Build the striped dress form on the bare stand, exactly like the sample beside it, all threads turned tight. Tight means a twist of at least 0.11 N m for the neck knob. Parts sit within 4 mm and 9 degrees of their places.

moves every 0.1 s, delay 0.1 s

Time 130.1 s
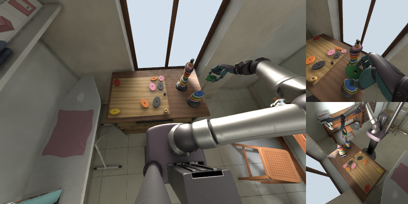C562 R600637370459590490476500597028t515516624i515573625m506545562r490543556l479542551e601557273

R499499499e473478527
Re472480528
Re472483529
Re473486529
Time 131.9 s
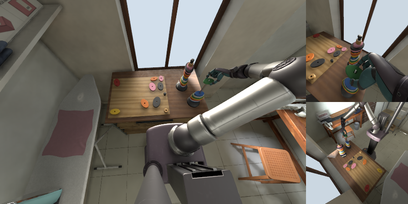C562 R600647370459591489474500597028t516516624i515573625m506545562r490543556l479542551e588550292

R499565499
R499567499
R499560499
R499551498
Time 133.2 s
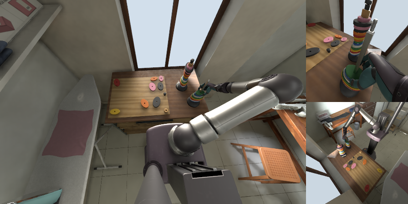C562 R600684370460591489475500597028t516516624i515574625m506545562r490543556l479542551e603572300

R504471500500502500500t500497500i500503500
R506452501500503500500t500495500i500504500
R506439501500505500500t499489500i500512500m500499505r500500503l500500503
R505431500500506500500t499493500i500510500m500499506r500499504l500499503
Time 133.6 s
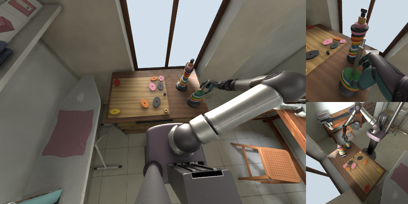C562 R602672370459591490478500597037t516510625i515580626m506544563r490543557l478541552e599564297

R502430500500507500500i500506500m500500506r500498507l501498506
R493434500500506500500m500500506r500499504l500498505
R481443501500505500500t500501500m500500506r499501503l500500503
R464459502500502500500r500500502l500500502
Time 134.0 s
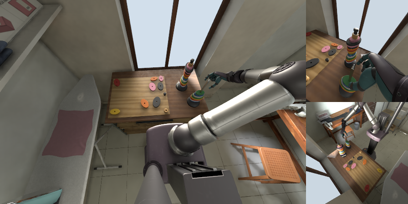C562 R601650371459591493485500599043t515507624i515586626m506544572r490541563l478539558e589550291

R449476502500499501500r500500502
R438494503500495501500
R433507503500493501500r500499501l500500501
R432516508500491500500r500499501
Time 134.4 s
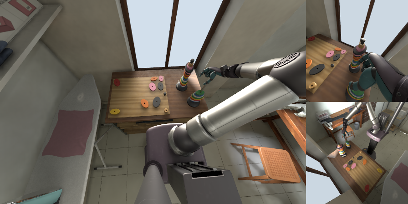C562 R585645372459591492483500598043t515507624i515586626m506544574r490541565l479539559e582544290

R433520512500488500500e493503520
R436522520500485500500r500500501e497511530
R438522527500482500500r500500501e499517538
R442521534501480500500e499524545
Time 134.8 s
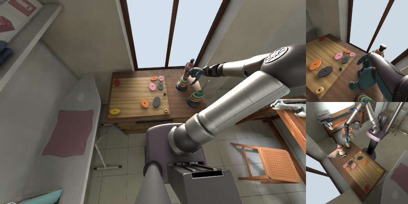C562 R561652378460591485466501594043t515507624i515586626m506544574r490541566l478540559e579546299

R446521539501478500500
R451520543501476500500
R455519546500476500500
R458519549500476500500
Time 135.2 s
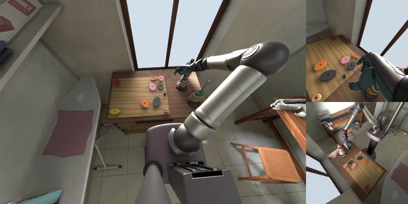C562 R546658390465591477446500584043t515507624i515586626m506544574r490540566l478540559e578553311

R459520550500478500500
R460524550501481500500
R460528549501485500500
R460533547
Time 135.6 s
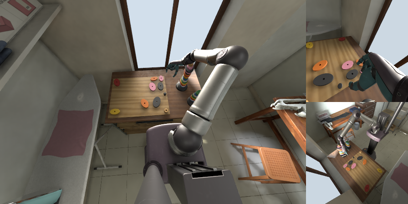C562 R533665406471591469426500568043t515507624i515586626m506544574r490540566l478540559e573568330

R461537545500498500500
R462541542500505500500
R464544538501511500500
R467547534501517500500
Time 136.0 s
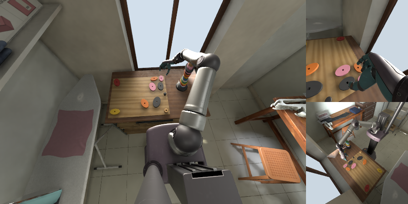C563 R519680422472590468426501567043t515507624i515586626m506544574r490540566l478540559e561591346

R470548530501521500500
R472550527501524500500
R474551525501525500500
R475554523501525500500
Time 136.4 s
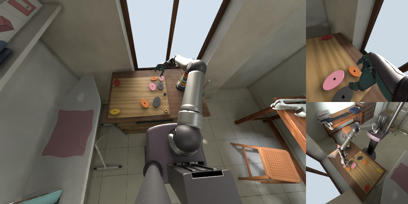C562 R510694431466590475441501581043t515507624i515586626m506544574r490540566l478540559e556600349

R477554522501524499500
R482549516501519499500
R489540511501513500500
R496525505501507500500
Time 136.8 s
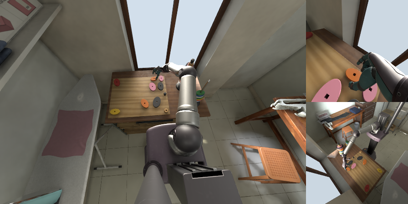C563 R502713439461591484464501593043t515507624i515586626m506544574r490540566l478540559e547615352

hold
hold
hold
hold
hold
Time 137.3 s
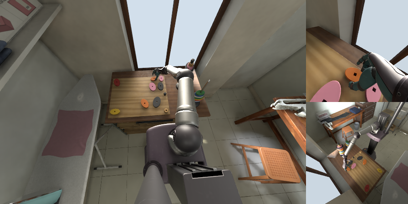C562 R501717440461591486466500594043t515507624i515586626m506544574r490540566l478540559e546618352

hold
hold
R502498499
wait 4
R501508499t500504500i500496500
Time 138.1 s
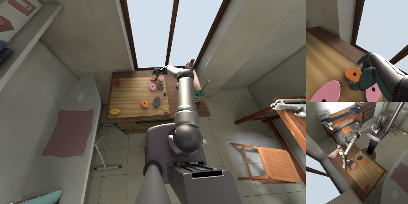C562 R502716440461591486466500594043t515507624i515586626m506544574r490540566l478540559e546618352

R501516499
R501519498t500504500i500496500
R501515499t500504500i500495500
R501508499i500495500
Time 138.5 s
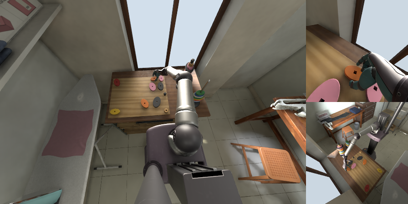C563 R502722440461591486466500594036t515512625i515581626m506544574r490540566l478540559e545624351

Rt500503500i500495500
Rt500503500i500495500
Rt500504500i500495500
hold
Rt500511499i501490499m500500498r500500497l501500498
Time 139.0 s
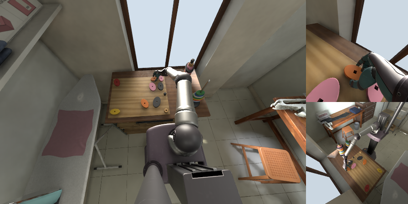C562 R502723440461591486466500594032t515514625i515576626m506544574r490540566l478540559e545625351

Rt501517497i502484496m500500497
Rt501518497i502483496m500500497r500500497l501500497
Rt501519497i502481496m500500497r500500497
R501497499i502482497m500500497r500500497l500500498
R503486498500501500500m500500497r500500497l500500498
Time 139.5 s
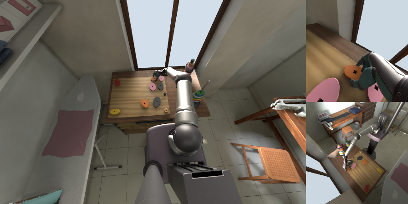C562 R502723440461591486466500594030t515515624i515575625m506544570r490540562l479540556e545625351

R508472497500502500500m500500497r500500497l500501498
R517456494500505500500
R526446491500507500500i502482496m500500497r500501497l500501498
R534441489500510500500
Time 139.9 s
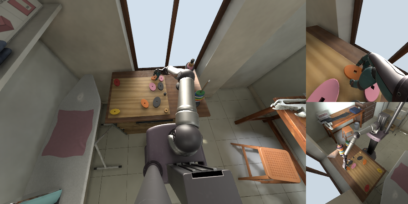C563 R504716439460591486468500595030t515515624i515575626m506544567r490540559l479540554e549616352

R538441488500511500500m500500497l500501498
R541443486500512500500m500501498r499501499l500501498
R542444484500512500500
R542445481500511500500
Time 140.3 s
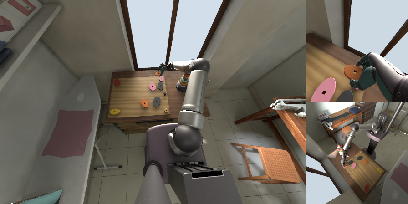C562 R515697436459591492480500598030t515515624i515575625m506544564r490541557l478542552e559595347

R541446477500511500500r500501499e517444471
R539448471499510500500
R537450466499509500500
R534452460500507500500
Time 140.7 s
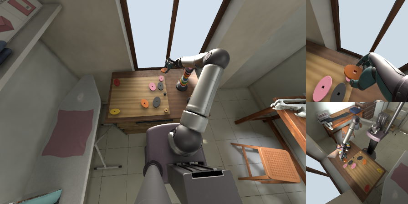C562 R529679430458591498493500600030t515515624i515575625m506545563r490542556l478542551e566575338

R531454456500506500500
R528457451500505500500
R526460447
R527463445499502500500
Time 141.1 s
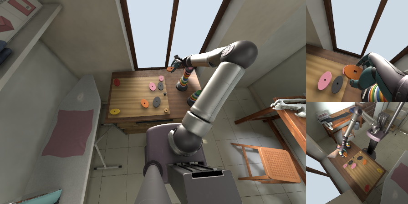C562 R540663416458591501502499600030t515515624i515575625m506545563r490542556l478542551e572559323

R529465445
R533466447
R537467450500500501500
R543469454500499501500
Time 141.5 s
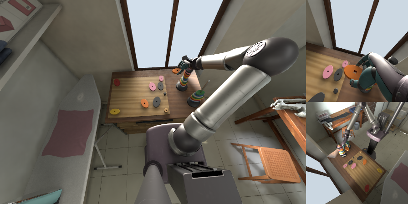C562 R549652399459591502504500600030t515515624i515575625m506545563r490542556l478542551e575547305

R547471457500498501500
R552473462499497500500
R555475466499496500500
R559477469500496500500
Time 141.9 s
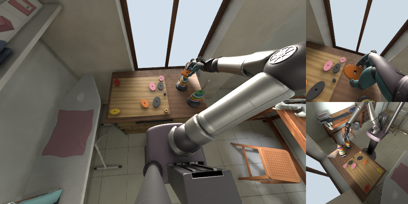C562 R564642385458591501502500600030t515515624i515575625m506545563r490542556l478542551e576540290

R561482470500495500500
R563487471500495500500
R561494474500495500500
R552503479500496500500
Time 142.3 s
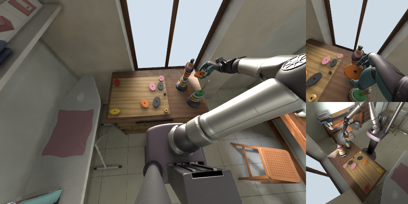C562 R587635374458591499497500600030t515515624i515575625m506545563r490542556l478542551e580540282

R539509485
R523509491499498500500
hold
hold
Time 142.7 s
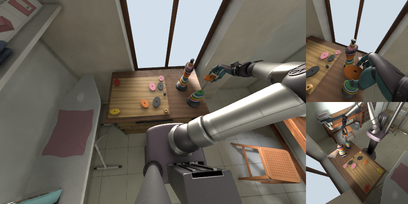C562 R600637369458591497494500600030t515515624i515575625m506545563r490542556l478542551e585544282

hold
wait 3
R498499499
hold
hold
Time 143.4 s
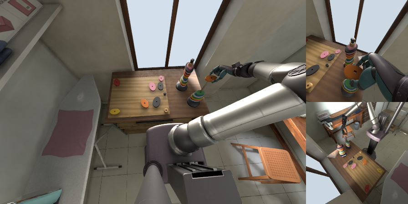C562 R600638369458591497493501600030t515515624i515575625m506545563r490542556l478542551e585544282

hold
R499505500
R499510501
R499516501
R499520501
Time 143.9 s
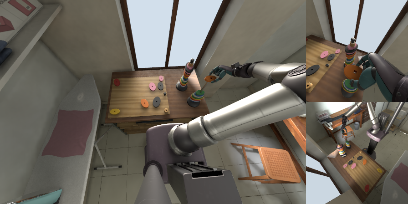C562 R600640370458591497493501600030t515515624i515575625m506545563r490542556l478542551e586545283

R499526500
R499532499
R499543499t502520497
R499553499
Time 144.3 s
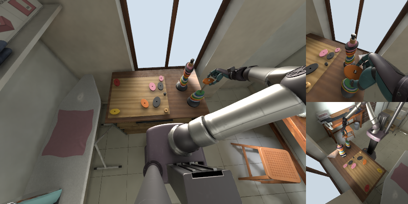C562 R600649370458591497493501600030t515515624i515575625m506545563r490542556l478542551e591550285

R499560499
R499560499
R499553499e524532510
R499543499501500499500e518528509
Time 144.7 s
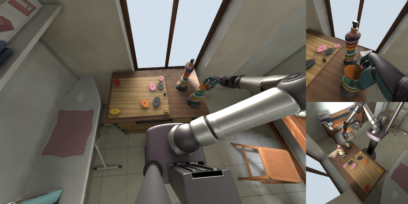C562 R600668370458591497493501600030t515515625i515575625m506545563r490542556l478542551e601561288

R499532498e513521506
R499523498
R499513499
hold
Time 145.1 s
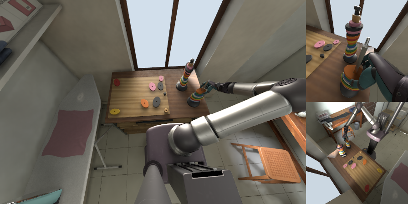C562 R600678370458591497493500600030t515515625i515575625m506545563r490542556l478542551e604567290

hold
R499499499
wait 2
R499499499t501510499i501491499
R499498499t500501500i500499500
R502486500t500498500i500502500
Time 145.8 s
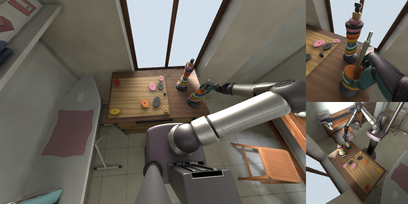C562 R600680370459591497493500600030t516515625i515575625m506545563r490542556l478542551e605568290

R504470501t500496500i500504500
R506452502500499500500t500490500i500511500m500499503r500499502l500499501
R505439503t500489500i500513500m500499506r500497503l501497503
R502433504500498500500t499494500i500509500r500498506l500499504
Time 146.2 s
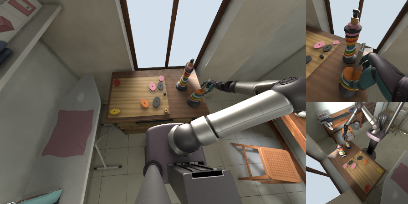C562 R601670370459591497493500600041t515508625i515584626m506544565r490542557l478541551e599560289

R497432504500498500500m500500506r500499504l500499503
R486441503t500501500m500500505r500500503l500501504
R473453502500498500500m500500504r500500502l501499504
R455471500m500500503r500500502l501499504
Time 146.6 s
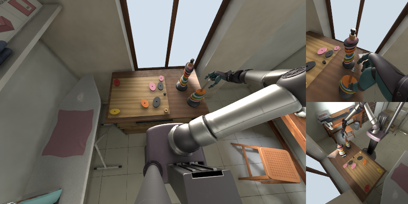C562 R600649372459591496491500600048t515504625i515590626m506544572r490540562l478540556e589549286

R441486499500498501500r500500502
R433501497r500500502
R431511496r500500502
R431518496500499500500
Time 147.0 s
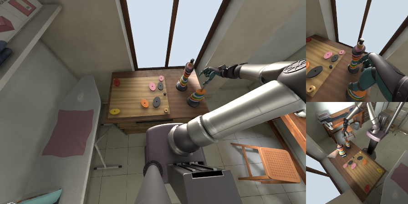C562 R581645372458591496489500599047t515504625i515590626m506544574r490540565l479539559e582542285

R432521495
R433523495
R433525494
R434526494
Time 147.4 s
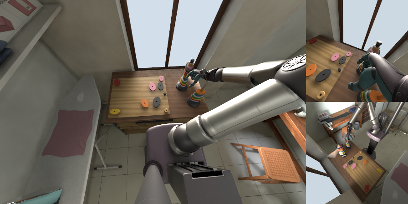C562 R559652371458591495488500599047t515504625i515590626m506544574r490540566l479539559e581542287

R434526493
R434526492500499500500
R434526492
R435526491
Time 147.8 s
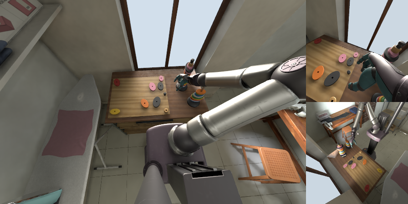C562 R537661369458591495488500599047t515504625i515590626m506544574r490540566l479539559e590551292

R435526491500499500500
R435526489e536574540
R435526489501499500500e524577547
R436527488501499500500e510577552
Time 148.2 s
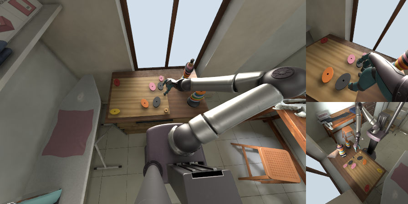C562 R515670366459591494486501599047t515504625i515590626m506544574r490540566l479539559e602573305

R436527487e496572555
R436527486e482567557
R435526485e471564557
R435525484e459558556
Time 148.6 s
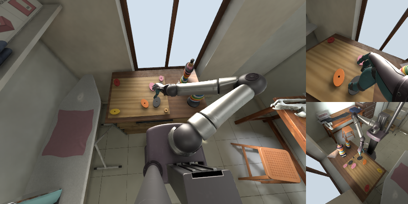C562 R494679362458591494486500599047t515504625i515590626m506544574r490540566l479539559e598596323

R435525483e453555552
R435524483500501500500e444549549
R435524482e438547543
R435522483500502500500e433542538
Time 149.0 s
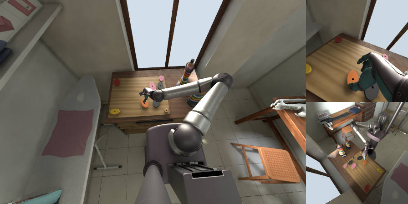C562 R473687357458591494486500599047t515504625i515590626m506544574r490540566l479539559e581613340

R435522482e430541531
R435522482501502500500e427538525
R435521481500502500500e426536518
R435522481500503500500e425533512
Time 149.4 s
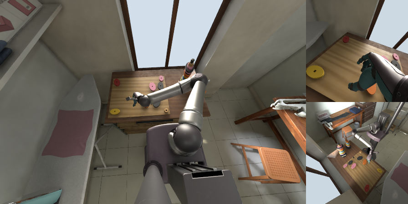C562 R454694352459591495488500599047t515504625i515590626m506544574r490540566l479539559e564623348

R435522481e426530506
R436523481501503500500e427527501
R437525482e429527495
R439527483501503501500e432527489
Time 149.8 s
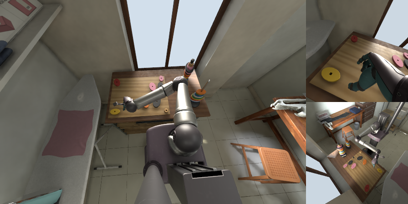C562 R430703346459591496491500600047t515504625i515590626m506544574r490540566l479539559e533636350

R444529484e438525485
R456530487500502501500e451521485
R470527490e466517487
R485519494e481512491
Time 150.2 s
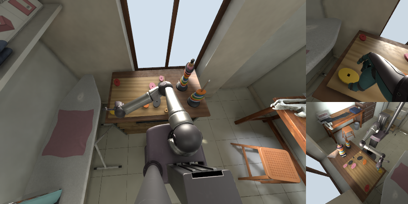C562 R413711341458591497493500600047t515504625i515590626m506544574r490540566l479539559e518642347

hold
hold
R501499499500500500500
hold
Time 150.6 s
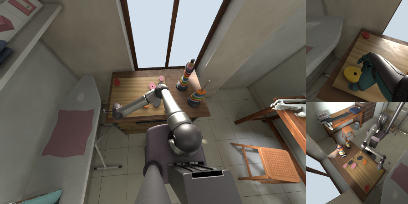C562 R409716340458591497494500600047t515504625i515590626m506544574r490540566l479539559e514645345

hold
R501508500t500503500i500497500
R502516501
R502519501t500503500i500497500
R502514501t500503500i500497500
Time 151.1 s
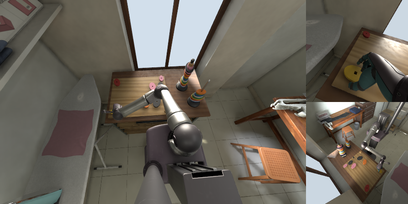C562 R409720340458591497494500600044t515507625i515587626m506544574r490540566l479539559e513645344

R501508500t500503500i500497500
Rt500503500i500497500
Rt500503500i500497500
Rt500503500i500496500
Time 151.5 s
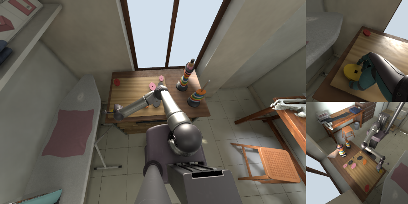C562 R409723341458591497494500600038t515510625i515582626m506544574r490540566l479539559e513647344

Rt500503500i500496500
Rt500503500i500496500
Rt500503500i500500499
Ri501496500
Rt500510499i501489499m500500497r500501498l500501498
R502497499t500516498i501483498r500500497l501500497
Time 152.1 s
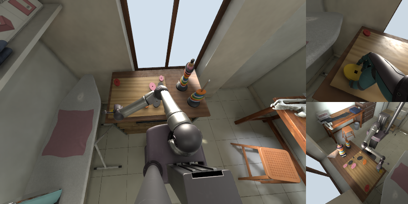C562 R409723341458591497494500600036t516511625i515581625m506544574r490540566l479539559e513647344

R508488501t500517498i501484498m500500497l501500497
R516476503t501519497i502482497m500500497r500500497l501500497e518491508
R531466508i502481497m500500497r500500497
R545461511500499500500m500500497l500500498
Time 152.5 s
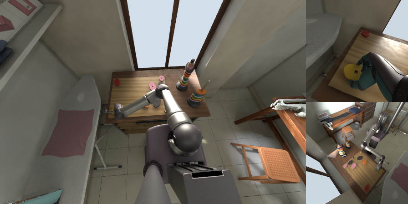C562 R412718341458591497494500600034t515513624i515579625m506544570r490540562l479539556e515645345

R556462515500498500500m500500497r500500497l500500498e560473516
R561465515e566473512
R563469515500498500500m500500497r500501497l500501498e569473507
R564471515500498500500e570472501
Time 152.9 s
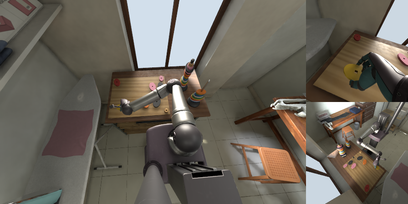C562 R430706346458591497492500600034t515513624i515579625m506544567r490540559l479539553e533638350

R565472516500498500500m500500497l500501498e572468496
R566472516500498500500e573465490
R567473516500498500500m500501498r499501499l500501499e573464483
R566473515500498500500e571461477
